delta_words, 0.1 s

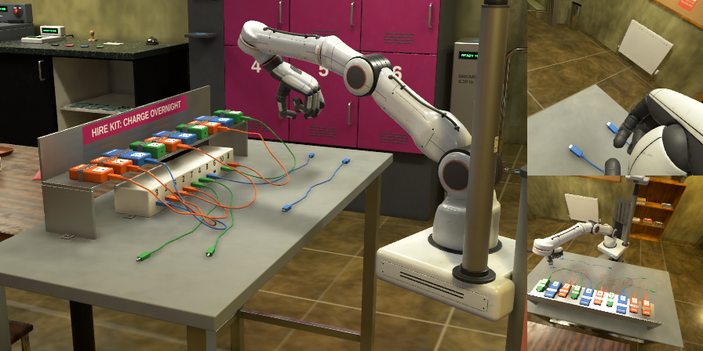R 110 449 2173, 0 98 18, 100 1 -9, 7, tips 25 46 155, 25 88 157, 9 62 105, -14 57 94, -30 55 84. Base. Camera 1401, 0 28 96, 100 0 0

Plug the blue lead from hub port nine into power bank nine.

R right 27 down 49 away 18 cw 7 tipright 1 close 1t500500500i500500500m500500500r500500499l500500500 B500500500
